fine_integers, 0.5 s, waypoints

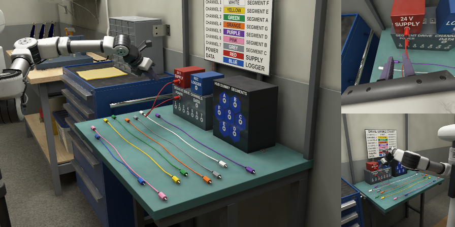R 756 389 204, 58 42 -70, 58 -82 -1, 23. Base. Camera 569 -1188 563, 15 94 -32, 98 -17 -4
75605,38917,20351,-25688,-8162,-10742,2272,0,0,0

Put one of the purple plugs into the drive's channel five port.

71665,40202,14349,-23099,-12208,-9567,4172,-4,-19,-2
